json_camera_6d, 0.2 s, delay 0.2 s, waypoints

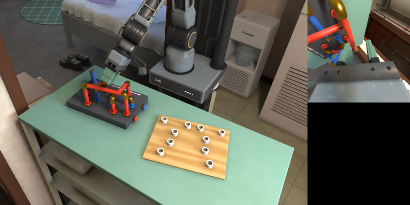R -165 -87 965, -52 82 22, -19 14 -97, 38. Base. Camera 1623, 3 -75 -66
{"arm": {"position": [-0.165, -0.087, 0.965], "rotation": [0.831, 0.549, -0.087, -0.193, 0.138, -0.971], "gripper": 0.038}, "base": [0.000, 0.000, 0.000]}

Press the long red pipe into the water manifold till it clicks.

{"arm": {"position": [-0.152, -0.084, 0.956], "rotation": [0.880, 0.463, -0.112, -0.307, 0.373, -0.876], "gripper": 0.038}, "base": [0.001, 0.000, 0.000]}
